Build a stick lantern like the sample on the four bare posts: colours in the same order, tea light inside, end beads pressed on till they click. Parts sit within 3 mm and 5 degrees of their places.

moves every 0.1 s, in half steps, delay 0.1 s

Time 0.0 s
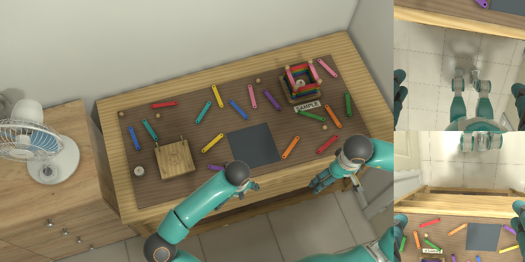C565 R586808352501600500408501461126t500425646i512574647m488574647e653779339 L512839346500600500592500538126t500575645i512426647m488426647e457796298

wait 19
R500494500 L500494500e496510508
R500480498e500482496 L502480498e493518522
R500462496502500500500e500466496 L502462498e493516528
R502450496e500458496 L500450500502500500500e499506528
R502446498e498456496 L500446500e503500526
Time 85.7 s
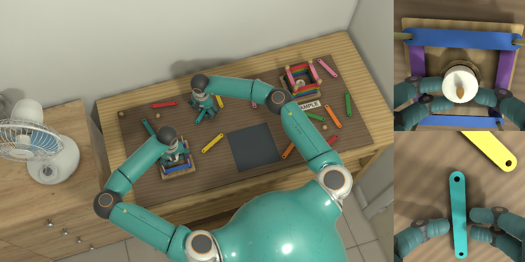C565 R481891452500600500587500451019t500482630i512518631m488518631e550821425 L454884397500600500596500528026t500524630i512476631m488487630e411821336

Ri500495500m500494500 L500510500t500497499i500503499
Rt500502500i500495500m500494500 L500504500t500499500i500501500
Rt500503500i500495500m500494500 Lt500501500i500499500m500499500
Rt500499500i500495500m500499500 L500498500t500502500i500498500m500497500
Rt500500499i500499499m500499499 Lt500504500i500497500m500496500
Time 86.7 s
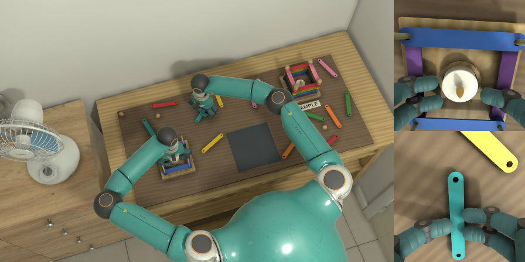C565 R481891452500600500587500451010t500484629i512511630m488511631e550821425 L454885397500600500596500528043t500532630i512469632m488474631e411822336

R500494500 L500486500
R500486498502498500500 L498470502t500498500i500503500m500504500
R498472488502494500500 L490450506t500490500i500505500m500505500
R495462478500490500500 L478436513500496500500
R491446466498484500500 L465422523500492500500t500495500i500505500m500505500
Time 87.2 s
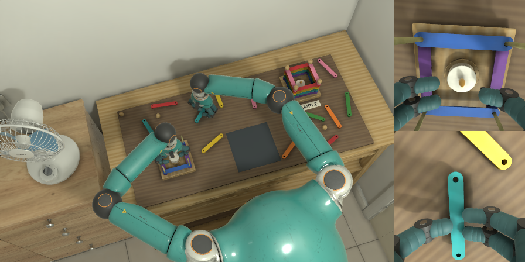C565 R481887450500600501589500454010t500484629i512511631m488511631e551819426 L453877398500600500596500528038t500528630i512472631m488473630e411819336

R489434456500478500500 L453416531500490500500t500498499i500505500m500505500
R489426448500474500500 L433434542500486500500i500505500
R488426444500472500500 L417458550500484500500t500499500e510480516
R486436440498470498500 L410476557498482500500t500501500i500501500
R484450436498468498500e490464486 L408482559500480502500t500499499i500502499m500503499
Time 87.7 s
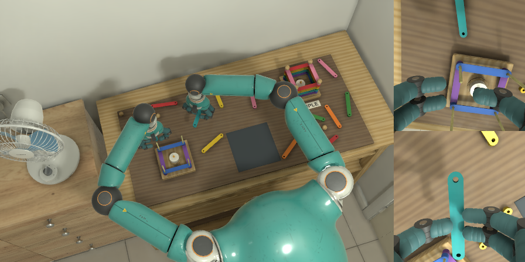C565 R478869437500600501597500475010t500484629i512511631m488511631e552809425 L436861408501600500592499539028t500524629i512478630m488478630e412812337

R484466434500466500500 L408486559500480502500t500501500i500501500m500501500
R486480432500466500500 L410486557500482502500t500498499i500502499m500502499
R486490432498466500500 L421488548500484502500t500499501i500500501m500499501
R484492434498466500500 L439490538502488502500
R484492434500468500500 L467496521
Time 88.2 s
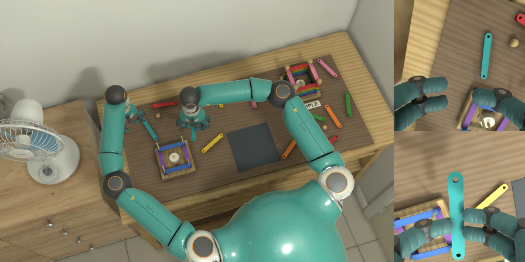C565 R474862419500600500600500506009t500484629i512511630m488511631e549803422 L413856423501600500584499554026t500523629i512479630m488480630e419811348

R486494438500470500500 L488500508500498502500m500499500
R491498452500476500500
R493498468498484500500
R496498484498492500500
hold
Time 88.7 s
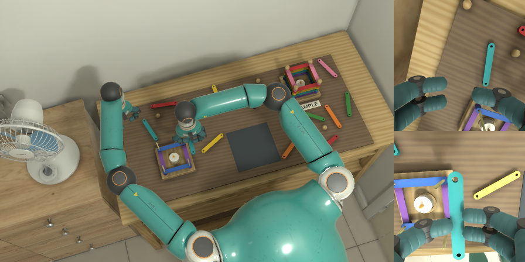C565 R471860407500600500596500528009t500484629i512511630m488511631e545802419 L411856425500600500583500555027t500522630i512479631m488479631e422811352

R500500500
R500500500500500500500
R498502498
R484506486500498500500
R469510479
R473512481502498500500
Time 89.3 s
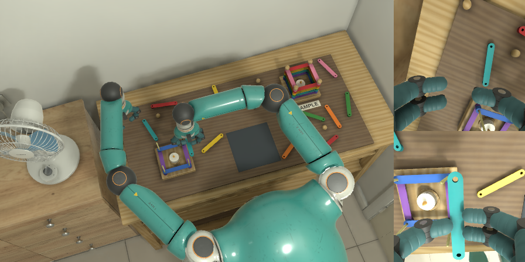C565 R469861405500600500596500529009t500484629i512511630m488511631e544802418 L411856425500600500583500555027t500522630i512479631m488479631e422811352

R486514488
R494516496
R498518500
R500520500
R500524500
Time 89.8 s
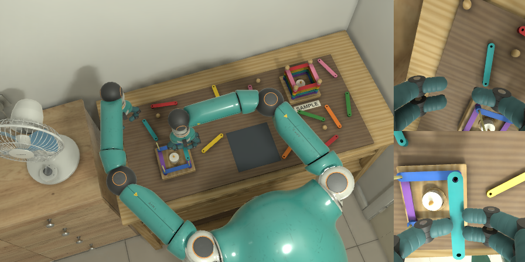C565 R466865403500600501596500530009t500484629i512511630m488511631e539804416 L411856425500600500583500555027t500522630i512479631m488479631e422811352

R500538500
R500552500
R500558500
R500554500t500502499m500497498
R502538500t500501500i500499500m500499500
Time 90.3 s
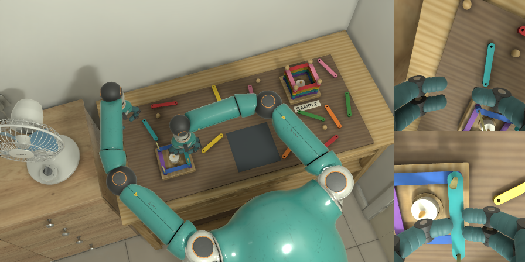C565 R466877403500600500596500530009t500484629i512511630m488511631e539810417 L411856425500600500583500555027t500522630i512479631m488479631e422811352

R502516500t500499500i500501500m500501500
Rt500498500i500503500m500503500
Rt500496500i500504500m500504500
Rt500495500i500506500m500506500
Rt500494500i500508500m500509500
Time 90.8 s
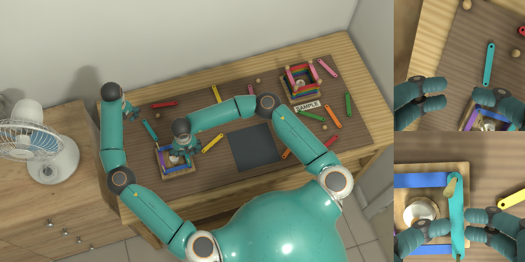C565 R466881403500600500596500530013t500482630i512513631m488513631e539813417 L411856425500600500583500555027t500522630i512479631m488479631e422811352

Rt500496500i500507500
Rt500498500
hold
R498494500 L508510504
R498482500 L524536515
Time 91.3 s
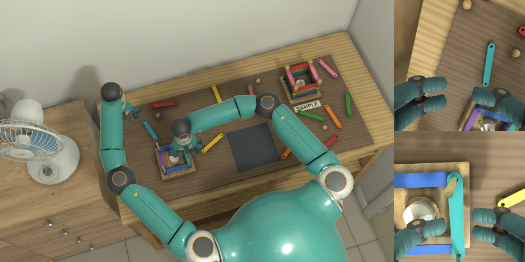C565 R466881403500600500596500530027t500477630i512521631m488521631e539813417 L411856425500600500583500555027t500522630i512479631m488479631e422811352

R512476504 L539562529
R544486517500502500500 L547578537
R577496528500504500500 L551582539
R595502535498506500500 L547574535
R601502537498506498500e597484543 L537556527
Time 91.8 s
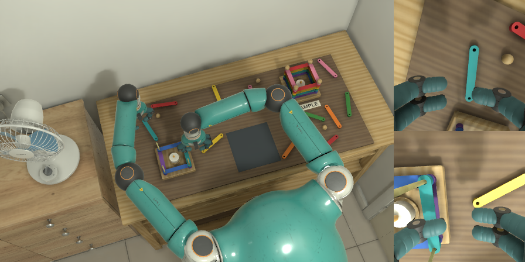C565 R477877407500600501596500528027t500477630i512521631m488522631e547810422 L422874433501600500583500555027t500522630i512479631m488479631e426818358

R603500537500506498500 L518528511
R605500537500506498500
R607502537500506500500 L498498500
R603502537500506500500
R603502537498506498500 L500500500
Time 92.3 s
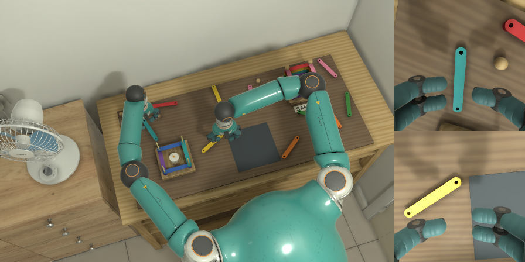C565 R503878416499600501597500523027t500477630i512522631m488522631e575807432 L425879436500600500583500556027t500522630i512479631m488479631e430822361

R605502537498506498500
R605500537500506498500e606492493
R605500539500506498500e602486481
R603502539500506498500
R603502537500506500500
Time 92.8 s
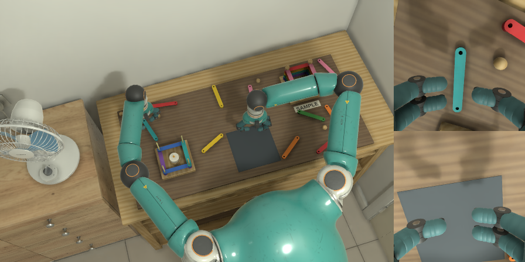C565 R534878427500600500599500517027t500477630i512522631m488522631e604806431 L425879436500600500583500555027t500522630i512479631m488479631e430822361

R603500537500506500500
R607502537500506498500
R605502539500506498500
R605502539500506500500
R605500539500506500500
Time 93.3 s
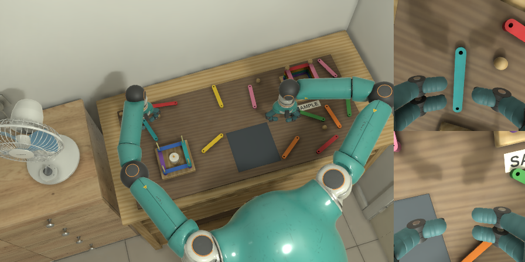C565 R562878437500600500599500511027t500477630i512522631m488522631e630805420 L425879436500600500583500556027t500522630i512479631m488479631e429822361

R603500537500506498500
R603502537500506498500
R605502537500506500500
R605500539502508500500
R603500537502506498500
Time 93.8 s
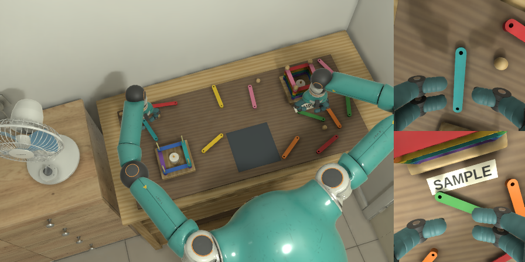C565 R590879448499600500600501505027t500477630i512522631m488522631e647804405 L425879436500600500583500556027t500522630i512479631m488479631e429822361

R605502537500506498500
R605502537500506500500
R605502537500506500500
R601502535500506498500
R591504531502506498500
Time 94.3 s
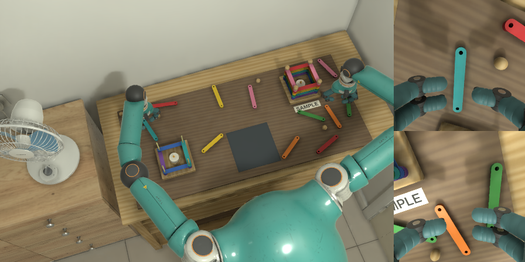C565 R615879457499600500600501500027t500477630i512522631m488522631e654802395 L425879436500600500583500556027t500522630i512479631m488479631e429822361

R569504524
R534502513
hold
hold
hold
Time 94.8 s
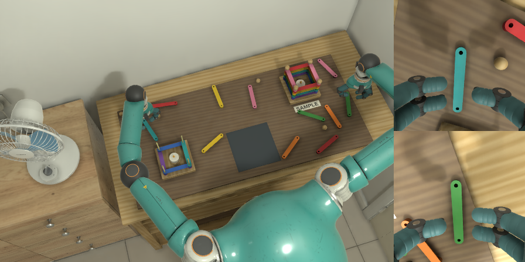C565 R630880462500600500600500497027t500477630i512522631m488522631e655802394 L425879436500600500583500556027t500522630i512479631m488479631e429822361

hold
L508528492
L514554484500502500500
L510554486
L504532496t500496500i500505500m500504500
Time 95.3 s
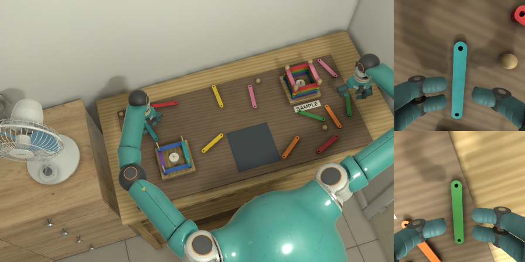C565 R630880462500600501600500497027t500477630i512522631m488522631e655802394 L427886433500600500584500555027t500522630i512479631m488479631e428825359

L502518500t500495500m500505500
L500510500t500495500i500505500m500505500
L500506500i500506500m500505500
L500502500t500497500i500505500m500505500
Li500505500m500505500
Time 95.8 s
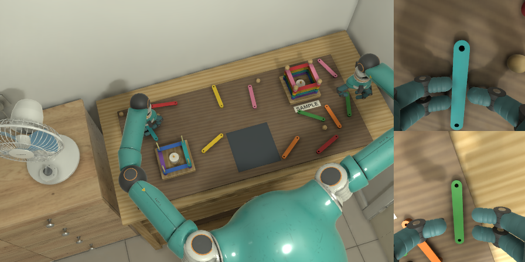C565 R630880462500600501600500497027t500477630i512522631m488522631e655802394 L427890433500600500584500555015t500517630i512485631m488484631e427828359

Lt500497500i500506500m500505500
Lt500500499i500501499m500501500
Lt500497497i500503497m500502498
Li500502497
Lt500496498i500503499m500503499
L500500500
L500494500t500498500
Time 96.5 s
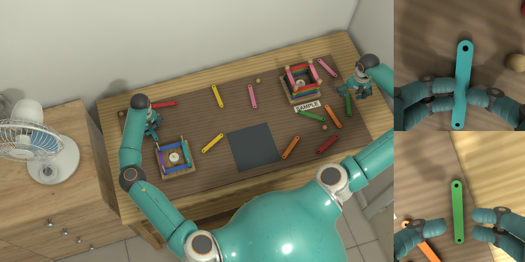C565 R630880462500600501600500497027t500477630i512522631m488522631e655802394 L427890433500600500584500555010t500515628i512489629m488488630e427827359

L500484500
L502468494t500497499
L504452488500502500500i500503499m500503499
L503424480500506500500
L505402474500508500500
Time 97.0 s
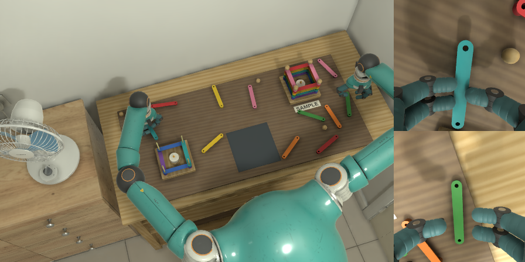C565 R630880462500600501600500497027t500477630i512522631m488522631e655802394 L428884432500600500584500554009t500515629i512489631m488488631e426824357

L507396466500508500500
L511406456500510500500
L516438432500516500500
L521470407500522500500
L525492393498526498500
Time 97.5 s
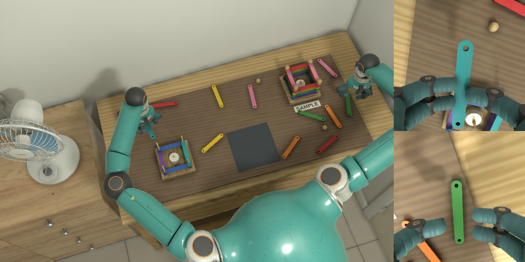C565 R630880462500600501600500497027t500477630i512522631m488522631e655802394 L430860420500600501589500545009t500515629i512490631m488489631e418812347

L525500395498526498500
L520504419498520498500
R500500500 L513506450498512498500
L507504478
hold
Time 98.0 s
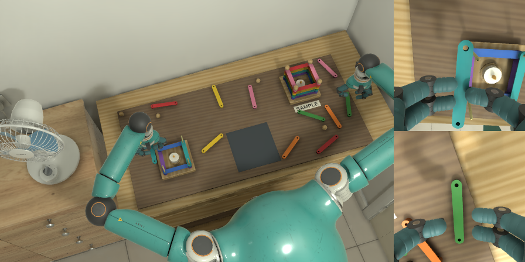C565 R630880462500600501600500497027t500477630i512522631m488522631e655802394 L435859398500600501596500528009t500515629i512490631m488489631e408811328

hold
hold
R498528486 L518506497500496500500
R493556474 L534510495500494500500e502494504
R495554480498500500500 L530514495500494500500
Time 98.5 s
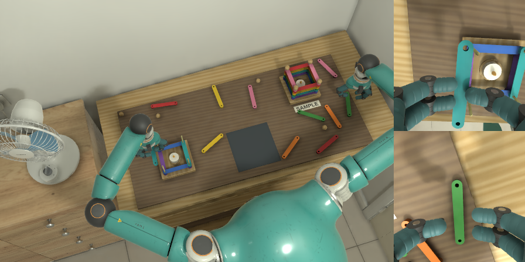C565 R629882461500600501600500497027t500477630i512522631m488522631e655802394 L437860396500600500596500528009t500515629i512490631m488489631e408811328

R498534494t500505500i500496500m500495500 L516512498
R500518500t500506500i500495500 L504516498
R500510500i500495500m500495500 L500516500
Rt500504500i500495500m500495500 L500520500
Ri500495500m500495500 L500524500
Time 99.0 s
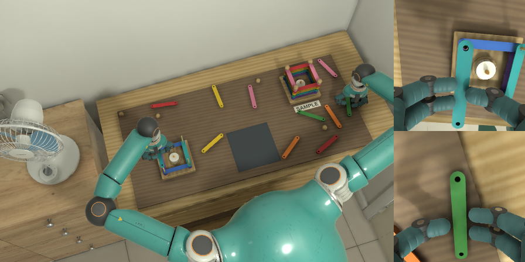C565 R629891459500600500600500497018t500482630i512518631m488517631e654803395 L441864395500600500595500531009t500515629i512490631m488489631e408812329

Rt500502500i500495500m500495500 L500538500
Rt500503500i500495500m500495500 L500552500
Rt500504500i500495500m500495500 L500560500
Rt500499500i500499500m500499500 L500556500t500498499i500502499
Rt500502498i500498498m500498498 L502536500t500499500i500501500m500501500
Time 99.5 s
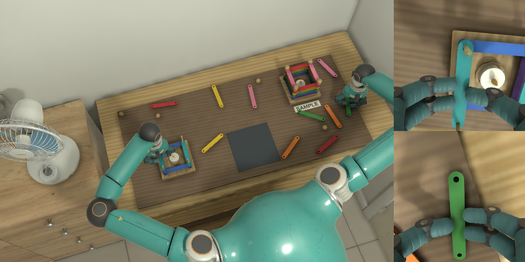C565 R629891459500600500600500497010t500485630i512512631m488512631e654803395 L441875395500600500595500531009t500515629i512490631m488489631e408817329

Rm500497497 L500516500t500501500i500499500m500499500
Rt500504497i500497498m500496498 Lt500502500i500497500m500497500
Rt500504498i500497499 Lt500504500i500496500m500496500
Lt500505500i500495500m500495500
Lt500506500i500491500m500492500
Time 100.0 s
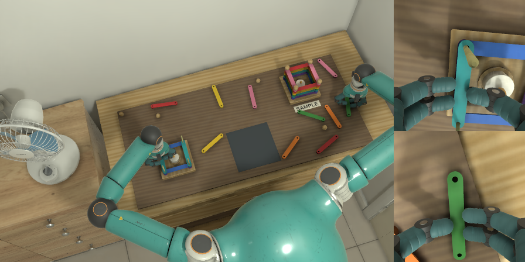C565 R629891458500600500600500497010t500485630i512511630m488511631e654803395 L442880395500600500595500531013t500517630i512488631m488487631e408819329

hold
hold
hold
hold
R500492500 L500486500
